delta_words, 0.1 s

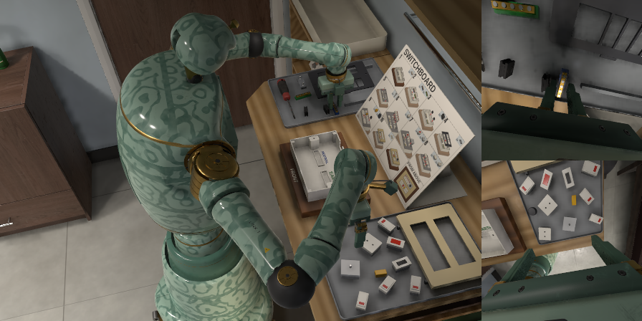R 154 1046 715, 0 100 0, 21 0 -98, 110. L 197 1212 1332, 0 100 0, 98 0 20, 21. Base. Camera 1242, -8 74 67, 99 11 0

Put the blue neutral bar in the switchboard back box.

L down 5 tipaway 0 B500500500
